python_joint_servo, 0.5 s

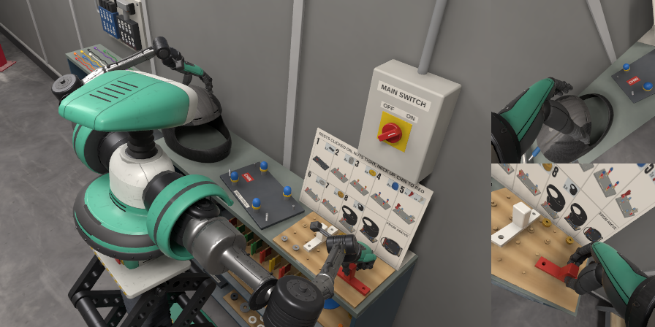R joints 73 93 -89 116 56 -37 40, 453 -397 63, -1 0 -100, 100 1 -1, 21, tips 15 29 124, 24 65 125, 6 65 125, -10 40 64, -21 39 58. L joints 93 91 -65 115 89 -73 15, 464 379 311, -1 1 -100, -99 16 1, 96, tips 15 12 123, 21 -106 124, 4 -106 125, -13 -107 122, -28 -104 102. Torso joints 233. Base. Camera -300 -809 1095, 50 60 -62, 76 -65 0
right.servo_j([1.280, 1.624, -1.553, 2.027, 0.979, -0.643, 0.690])
right.gripper.move(0.021)
right.move_thumb(0.015, 0.029, 0.124)
right.move_index(0.024, 0.065, 0.125)
right.move_middle(0.006, 0.065, 0.125)
right.move_ring(-0.010, 0.040, 0.064)
right.move_little(-0.021, 0.039, 0.058)
left.servo_j([1.618, 1.592, -1.130, 2.002, 1.552, -1.272, 0.270])
left.gripper.move(0.096)
left.move_thumb(0.015, 0.012, 0.123)
left.move_index(0.021, -0.106, 0.124)
left.move_middle(0.004, -0.106, 0.125)
left.move_ring(-0.013, -0.107, 0.122)
left.move_little(-0.028, -0.104, 0.102)
torso.move(0.233)
base.move(0.000, 0.000, 0.000)

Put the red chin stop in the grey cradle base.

right.servo_j([1.303, 1.655, -1.508, 2.056, 1.073, -0.685, 0.599])
right.gripper.move(0.006)
right.move_thumb(0.017, 0.050, 0.117)
right.move_index(0.023, 0.054, 0.121)
right.move_middle(0.006, 0.056, 0.121)
right.move_ring(-0.010, 0.040, 0.060)
right.move_little(-0.021, 0.040, 0.054)
